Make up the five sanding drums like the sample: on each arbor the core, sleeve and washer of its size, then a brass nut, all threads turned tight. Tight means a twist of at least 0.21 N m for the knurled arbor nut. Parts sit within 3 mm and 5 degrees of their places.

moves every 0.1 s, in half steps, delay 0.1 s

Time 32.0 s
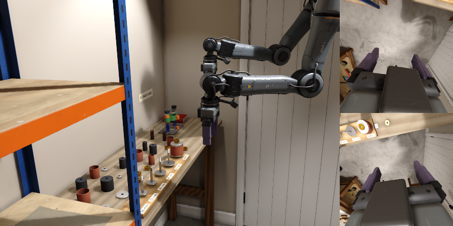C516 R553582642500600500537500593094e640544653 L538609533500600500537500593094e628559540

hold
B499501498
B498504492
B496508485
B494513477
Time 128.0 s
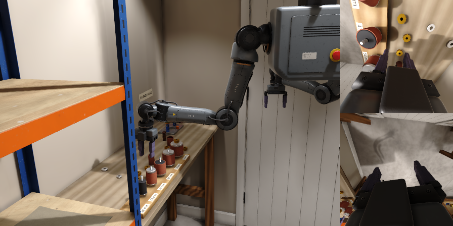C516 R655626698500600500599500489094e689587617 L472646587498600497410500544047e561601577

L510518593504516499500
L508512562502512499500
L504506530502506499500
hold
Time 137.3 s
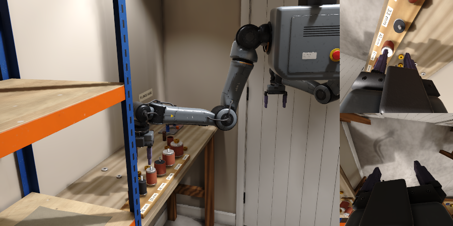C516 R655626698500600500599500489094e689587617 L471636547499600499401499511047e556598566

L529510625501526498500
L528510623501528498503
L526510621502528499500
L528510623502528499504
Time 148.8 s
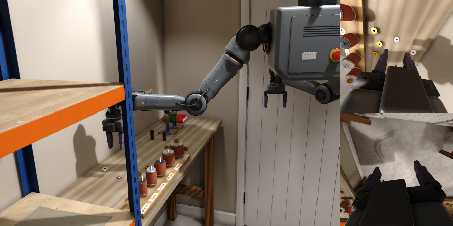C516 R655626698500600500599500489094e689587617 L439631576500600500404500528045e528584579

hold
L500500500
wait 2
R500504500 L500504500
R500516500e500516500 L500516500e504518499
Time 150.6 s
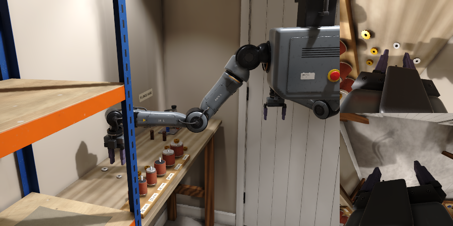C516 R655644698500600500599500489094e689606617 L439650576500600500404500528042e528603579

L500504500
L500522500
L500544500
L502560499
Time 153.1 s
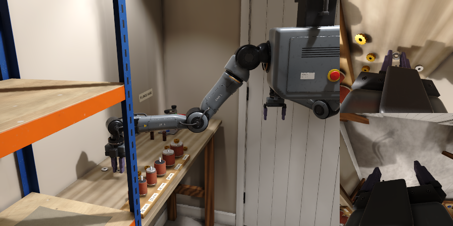C516 R655644698500600500599500489094e689605617 L440659574500600500403500525024e529604580

L531470407500478500500
L538470393500476500500
L539468388499476498500
L537466389499474498500
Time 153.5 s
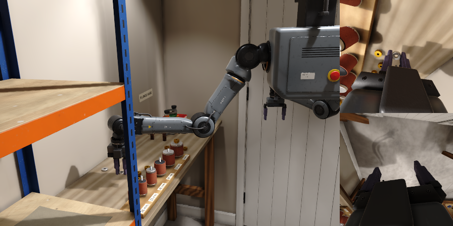C516 R655644698500600500599500489094e689605617 L447652553499600500400499508024e534606572

L536466391500474500500
L538468391500474500500
L539468390499476498500
L536468393498476499500
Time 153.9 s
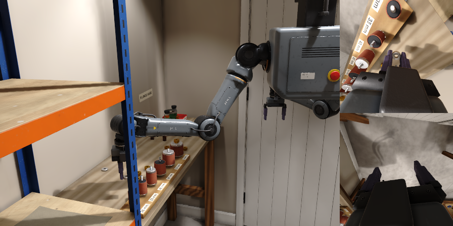C516 R655644698500600500599500489094e689605617 L456644528499600501401500488024e537606560

L532472403498478501500
L524482427500484500500
L516492457499490498500
L508498481
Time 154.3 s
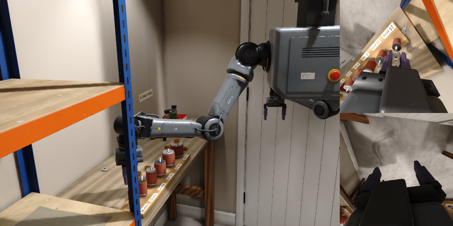C516 R655644698500600500599500489094e689605617 L462639509500600500404500473024e539603550

hold
hold
hold
L498508501
L499516502
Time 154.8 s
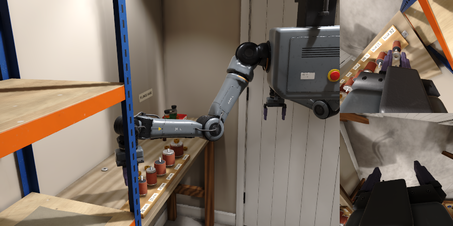C516 R655644698500600500599500489094e689605617 L463639508500600500404500473024e539603549

L499520502
L500522500
L500524500
L500522500
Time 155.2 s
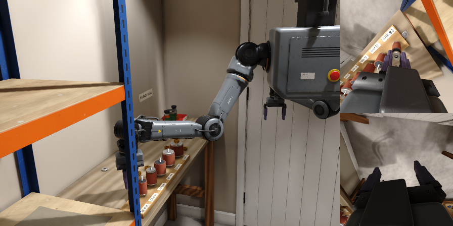C516 R655644698500600500599500489094e689605617 L463643508500600500404500473024e539603551

L500512500
hold
hold
L500502500501500502515
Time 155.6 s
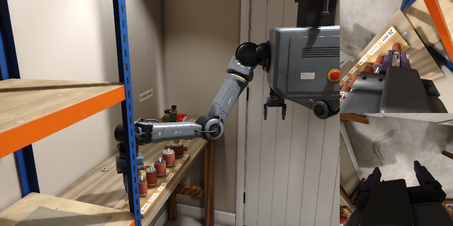C516 R655644698500600500599500489094e689606617 L463646508500600500404500473024e539604552

hold
hold
hold
hold
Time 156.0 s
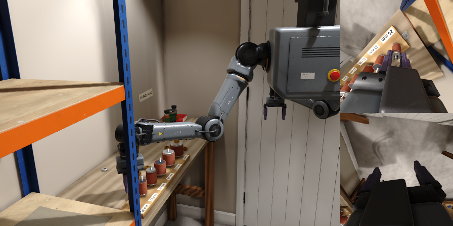C516 R655644698500600500599500489094e689605617 L463646508499600500404500473033e539604552

hold
L499492502499502498500
L497480505499506498500
L489478520498516501500
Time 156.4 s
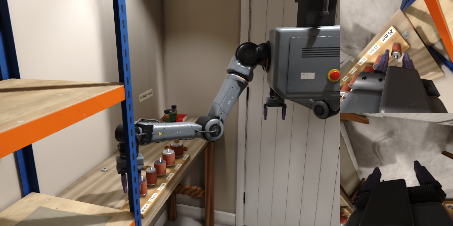C516 R655644698500600500599500489094e689605617 L463646509500600500404500474039e539604552

L477492545496528499500
L465504573494542500503
L453508595490556501500
L445508605490562501504
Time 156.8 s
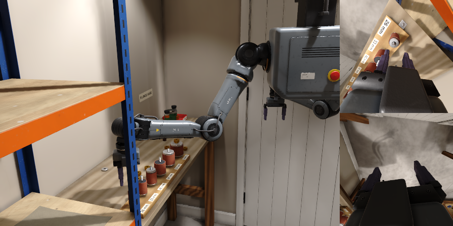C516 R655644698500600500599500489094e689605617 L456644521500600495400500500039e538605557

L444508608490562503500
L444508608491562504500
L444508610491564504500
L442510610491564506503
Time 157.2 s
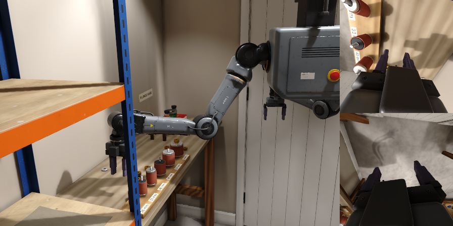C516 R655644698500600500599500489094e689605617 L445645542495599489409500542043e535606564

L442510610494562508500
L443508612494562508500
L443508612494564510500
L443508612497562511504
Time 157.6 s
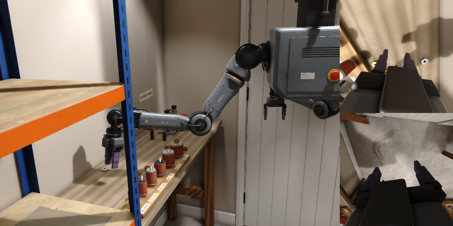C516 R655644698500600500599500489094e689605617 L432647567484598487440501580046e531604573

L444508610499562511500
L451506596498554509500
L465504571500538506500
L480504540501522504500
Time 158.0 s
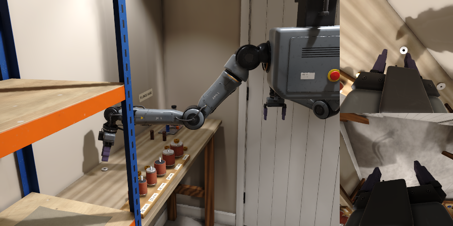C516 R655644698500600500599500489094e689606617 L420649591473596494482501598050e525600582

L491502515502510501500
hold
L499500498
hold
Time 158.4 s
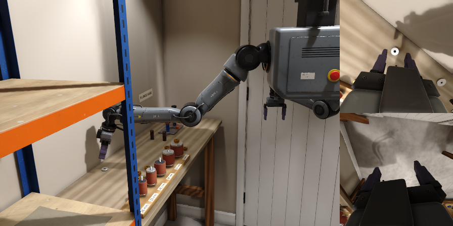C516 R655644698500600500599500489094e689606617 L418649596471596498493500600050e523598585

hold
L499522498
L499544498
L502560499
L502564499
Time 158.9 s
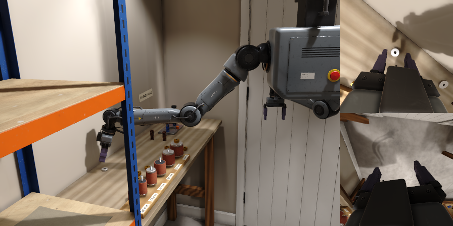C516 R655644698500600500599500489094e689606617 L417654596471596498493500600050e523598585

L502552499
L500534500
L500518500
hold
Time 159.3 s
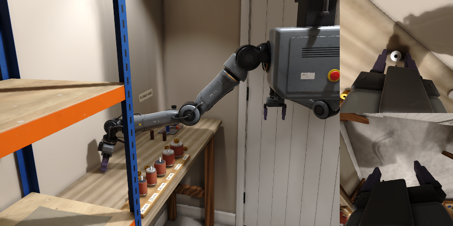C516 R655644698500600500599500489094e689605617 L418666596471596498492500600050e522597585

hold
L500498500500500500472
hold
hold
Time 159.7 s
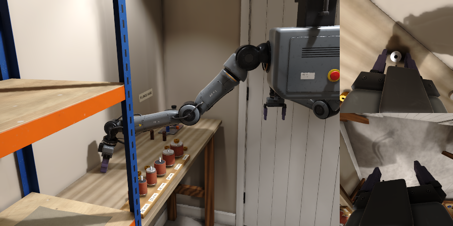C516 R655644698500600500599500489094e689605617 L418666596471596498492500600050e522597585

hold
hold
hold
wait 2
L500476500500496500500
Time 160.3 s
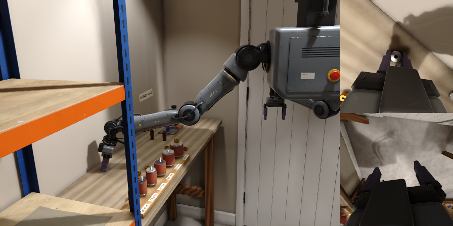C516 R655644698500600500599500489094e689605617 L418666596471596498492500600031e522597585

L501452498500492500500
L510452485500486500500
L524466465500478500500
L543472437498466501500
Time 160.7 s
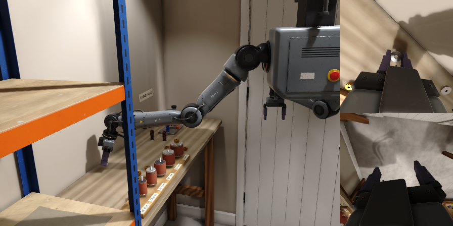C516 R655644698500600500599500489094e689605617 L420656592471596495481499598031e526601583

L560472414498456499500
L570472403499452498500
L573470400500450500500
L575470398500450500500
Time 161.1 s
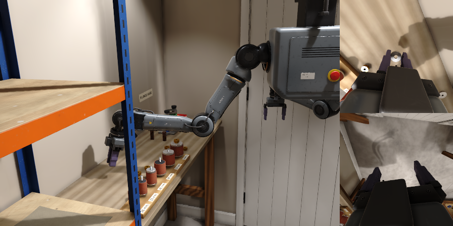C516 R655644698500600500599500489094e689605617 L435650572474596485448499586031e538610573

L575470398499450498500
L575470398499448498500
L575470400499448498500
L575470400499450498500e543502441
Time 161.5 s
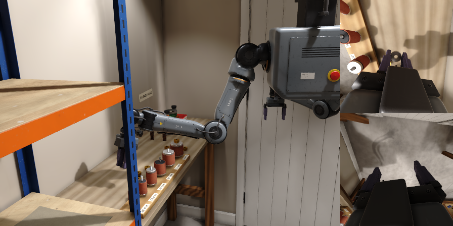C516 R655644698500600500599500489094e689605617 L450644552481596478422499563031e546612563

L573470400498450499500e542500446
L569472408498452499500e536494447
L560476420500460500500e530492455
L540492446500474500500
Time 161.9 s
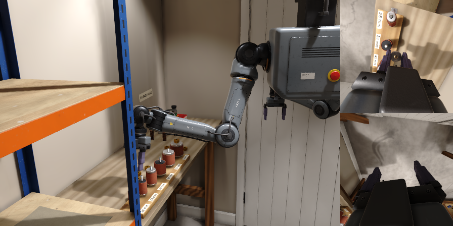C516 R655644698500600500599500489094e689606617 L466637531491596472405500531031e555612551

L522506472499486498500
L508508490
hold
hold
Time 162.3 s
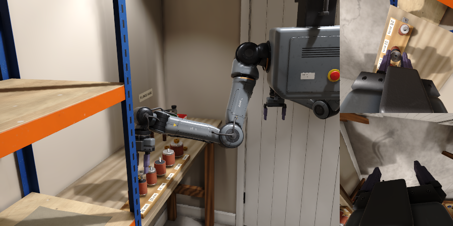C516 R655644698500600500599500489094e689606617 L470638526494596472402500522031e559611547

hold
L501508502
L501516502
L502522501
L501524502
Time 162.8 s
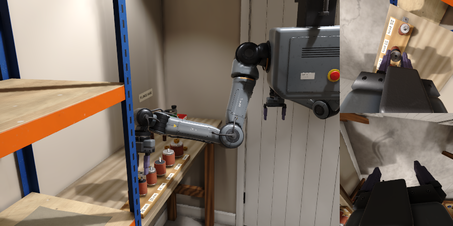C516 R655644698500600500599500489094e689606617 L470639526494596472402500522031e559612547

L500524500
L500520500
L500512500
hold
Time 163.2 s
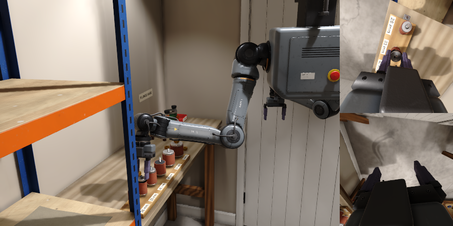C516 R655644698500600500599500489094e689606617 L470645526494596471402500522031e560613549

hold
L500502500500500500515
hold
hold
hold
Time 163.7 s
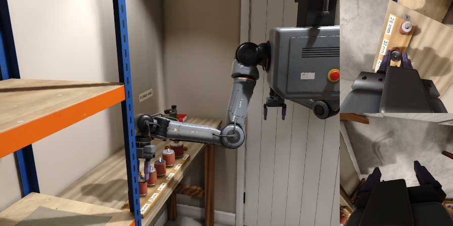C516 R655644698500600500599500489094e689606617 L470645526494596471402500522034e560613549

hold
L500500500
L500496500
L500476500500502500500
L499456502500506500500
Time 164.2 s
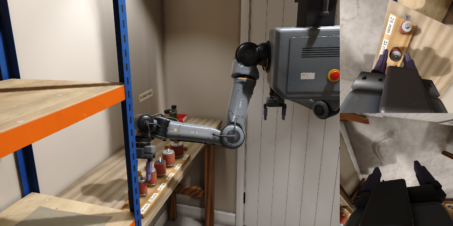C516 R655644698500600500599500489094e689606617 L470645526494596471402500522046e560613549

L494462518500512500500
L490482540500516500503
L484498574500526500500
L477506603500534500504
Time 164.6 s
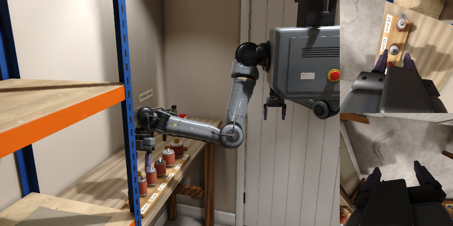C516 R655644698500600500599500489094e689606617 L469638530491596472405500530046e559612548

L474510621500538500500
L473512625502540499506
L475512624502540499500
L473512625501540502500
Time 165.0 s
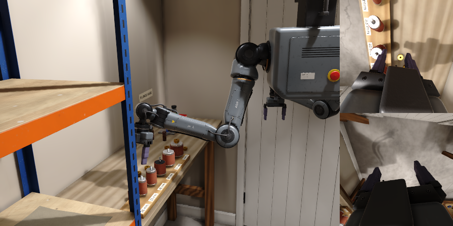C516 R655644698500600500599500489094e689606617 L463640559483596476419500559052e556615558

L473512625501542502500
L473510627502542499504
L475510626502540499500
L473510627500540500500
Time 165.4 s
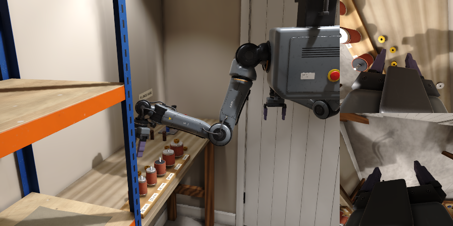C516 R655644698500600500599500489094e689606617 L458642584477596482439500579056e552615565

L475512624500542500500
L475510624502542499504
L475510626502540501500
L476510628501540502500
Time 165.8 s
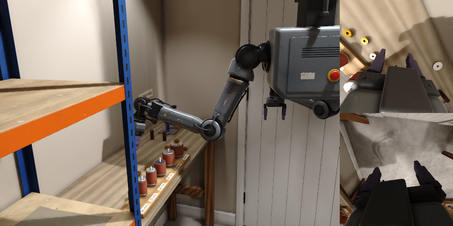C516 R655644698500600500599500489094e689606617 L452645612473596490467500594060e546614579

L475512626500542500500
L475512626502542499503
L477510626502540499500
L479510617502538499500
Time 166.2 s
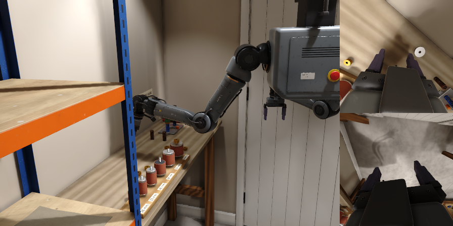C516 R655644698500600500599500489094e689606617 L446647641471596499498500600063e539609594

L483508593502530501500
L488506563501520502500
L495504530500510500500
hold
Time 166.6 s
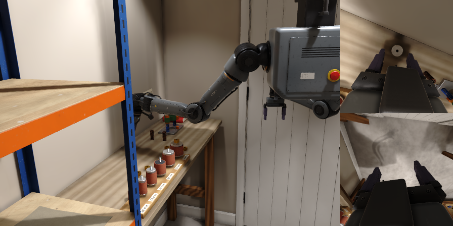C516 R655644698500600500599500489094e689606617 L442649662471596506521500598063e532601606

hold
hold
L500524500
L498546499
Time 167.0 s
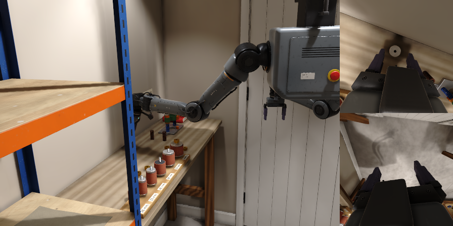C516 R655644698500600500599500489094e689606617 L442649663471596506522500598063e532601607

L499560498
L500564500
L500554500
L500534500
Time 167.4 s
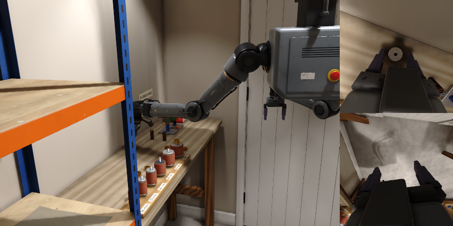C516 R655644698500600500599500489094e689606617 L442663662472596506522500598063e532600608

L500516500
hold
hold
L500500500500500500473
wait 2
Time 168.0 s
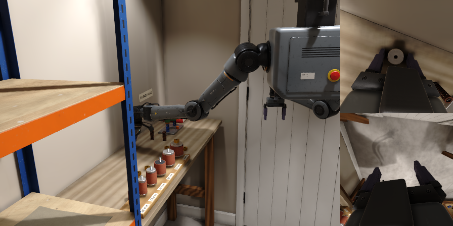C516 R655644698500600500599500489094e689606617 L442666662471596506522500598063e532600608

hold
hold
hold
hold
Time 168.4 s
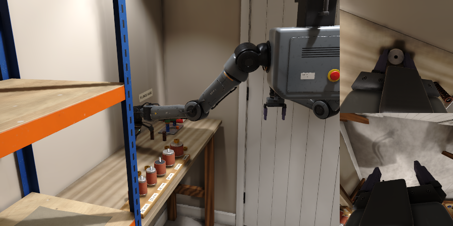C516 R655644698500600500599500489094e689606617 L442666662471596506522500598045e532600608

hold
L500474500500498500500
L501450496500494500500
L508454481500490500500
L518468460500484500500
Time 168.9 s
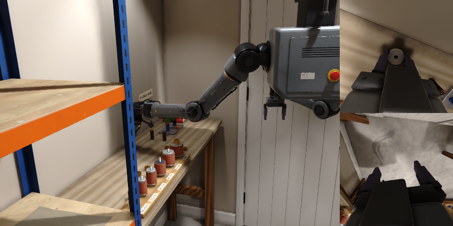C516 R655644698500600500599500489094e689606617 L442659662471596506519500598045e532601607

L533474427500476500500
L544476401500470500500
L551476387499466498500
L553476385498464499500
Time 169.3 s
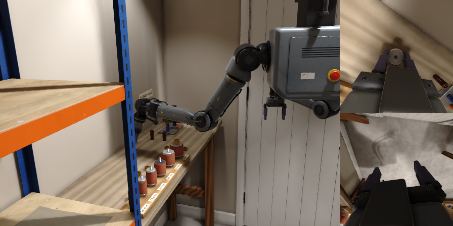C516 R655644698500600500599500489094e689605617 L451653644470595501500499600045e541610597

L553474385498462499500
L552474383499462498500
L552474383500464500500e548516423
L554476384498464501500e549512425
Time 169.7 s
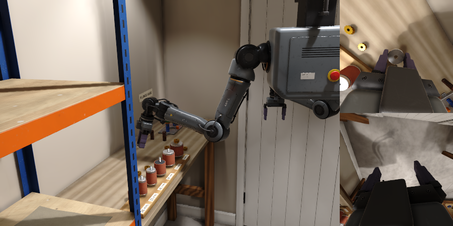C516 R655644698500600500599500489094e689605617 L462647618472596493472499596045e551616579

L554476382498464499500e547506428
L554474382499464498500e546500432
L554474384500462500500e549496435
L553476387500464500500
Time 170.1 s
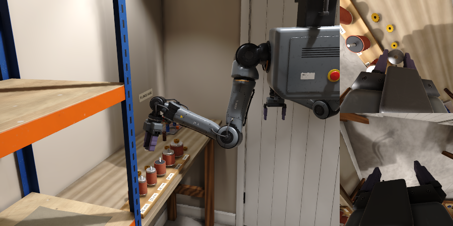C516 R655644698500600500599500489094e689606617 L476640589475596484444499583045e565618559

L551478394499466498500
L544480406498470499500
L528494435498480499500
L516508465500490500500
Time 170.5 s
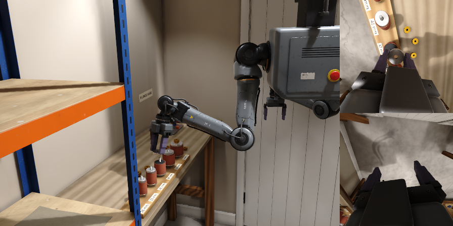C516 R655644698500600500599500489094e689606617 L485636571479596479428500570045e573617552

L507510488500496500500
L501504498
hold
hold
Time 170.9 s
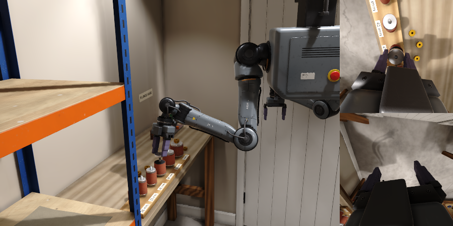C516 R655644698500600500599500489094e689606617 L486638568480596479426500568045e576617550

L498508501
L499516502
L501520502
L500522500
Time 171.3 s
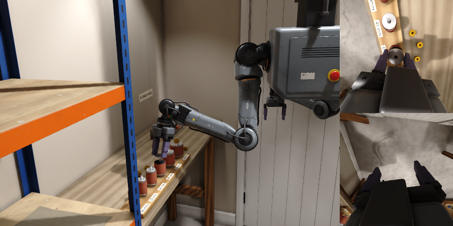C516 R655644698500600500599500489094e689606617 L486641568480596478426500568045e577617551

L500524500
L500522500
L500514500
hold
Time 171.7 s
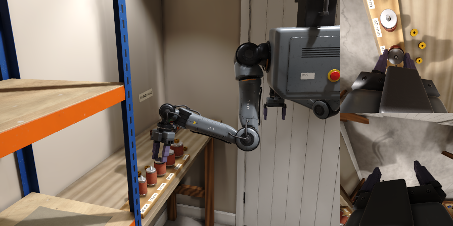C516 R655644698500600500599500489094e689606617 L486645568480596479426500568045e578617552

hold
hold
L500498500500500500515
hold
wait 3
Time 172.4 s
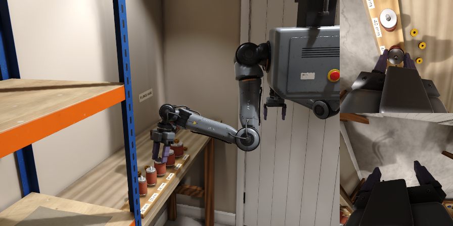C516 R655644698500600500599500489094e689606617 L486645568480596479426500568047e579617552

hold
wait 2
R500496500 L500498500
R500488500e500488500 L500488500e500488500
R500474500e500474500 L500474500e500474500
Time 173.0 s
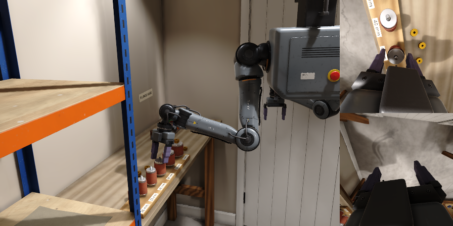C516 R655644698500600500599500489094e689606617 L486645568480596479426500568060e579617552

R500464500e500464500 L498464501e500464500
R500454500e501460502 L501456502e498460499
R500450500e501458502 L500452500e498460499
R500456500e500460500 L500456500e498460501
